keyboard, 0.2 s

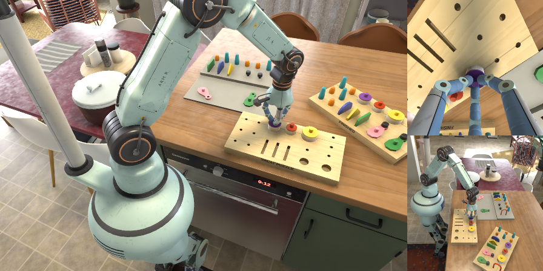R 216 699 721, 0 100 0, 9 0 100, 10, tips 0 -13 146, 12 6 146, -11 7 146. Base. Camera 1690, -4 73 68, 100 6 0

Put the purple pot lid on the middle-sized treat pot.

> x1 thumb 0 -3 1 index 4 2 2 middle -4 2 2
